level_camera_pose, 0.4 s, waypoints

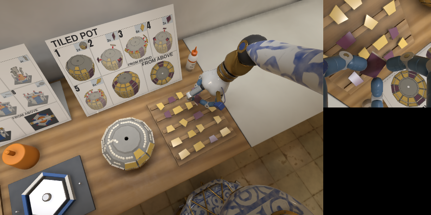R 151 593 301, -37 93 -7, -77 -27 58, 30, tips 0 -24 133, 20 11 132, -19 11 133. Base. Camera 713, 5 91 40, 100 -5 0
R538648325463593493423473558030t500500500i500500500m500500500 B500500500

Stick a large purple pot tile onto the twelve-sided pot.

R518646305429569485430431517015t500505498i493497497m507496496
